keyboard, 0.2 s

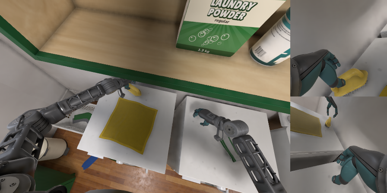R 345 718 154, 0 100 0, -51 0 86, 45, tips 15 17 124, 21 77 126, 4 77 125, -12 76 122. L -99 703 404, 13 98 17, -58 21 -79, 45, tips 15 -17 125, 21 -77 126, 4 -77 125, -13 -77 121. Base. Head 14 66. Camera 819, 0 91 41, 100 0 0

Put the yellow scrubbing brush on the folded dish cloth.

R> x1 L> f20 w4
